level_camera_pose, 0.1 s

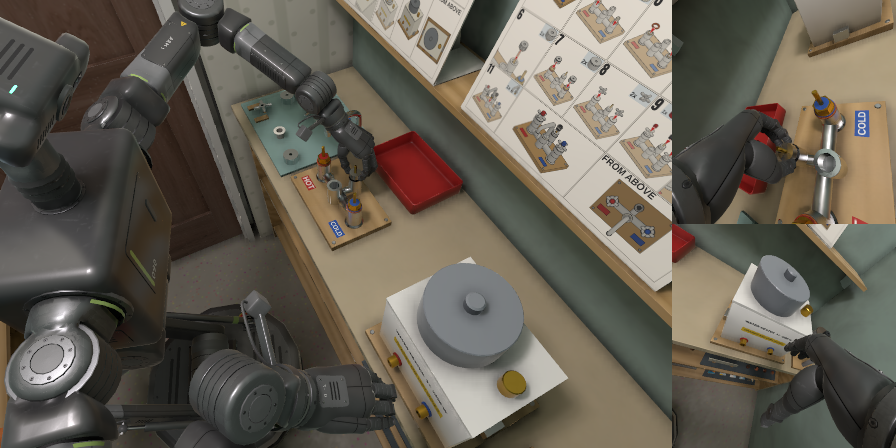R -3 598 114, 0 100 0, 99 0 17, 96, tips 15 -12 123, 21 106 124, 4 106 125, -13 107 122, -28 104 102. L 33 741 671, -1 100 0, -91 0 41, 21, tips 15 -29 125, 23 -66 125, 6 -65 125, -10 -43 56, -22 -42 51. Base. Camera 834, -2 82 57, 100 2 0
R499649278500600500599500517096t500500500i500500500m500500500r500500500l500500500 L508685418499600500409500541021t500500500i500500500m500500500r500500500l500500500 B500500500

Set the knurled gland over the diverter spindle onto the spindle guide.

R499649278499600500599500517096 L508685418499600500424499565006t503475492i498514496m500513495l501500501
